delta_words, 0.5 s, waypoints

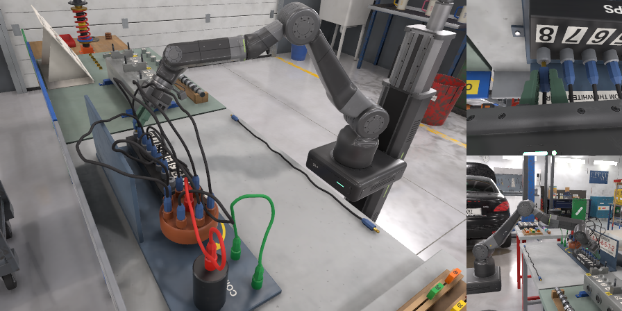R -263 486 861, -49 76 -43, 67 2 -74, 14. Base. Camera 590, 4 57 82, 100 -6 0

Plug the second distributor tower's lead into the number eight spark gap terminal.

R right 2 down 26 tipaway 1 tipright 1 close 14 B500500500
